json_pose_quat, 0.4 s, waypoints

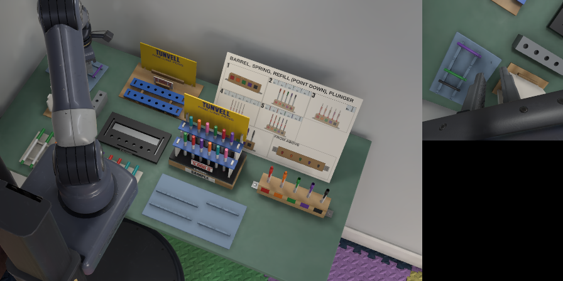R 469 245 115, 1 -3 -100, -69 -73 1, 24. Base. Camera -488 -543 1689, 48 17 -86, 41 -91 4
{"arm": {"position": [0.469, 0.245, 0.115], "rotation": [0.010, 0.929, -0.370, 0.009], "gripper": 0.024}, "base": [0.000, 0.000, 0.000]}

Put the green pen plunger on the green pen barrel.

{"arm": {"position": [0.500, 0.321, 0.068], "rotation": [0.001, 0.998, -0.059, 0.003]}}
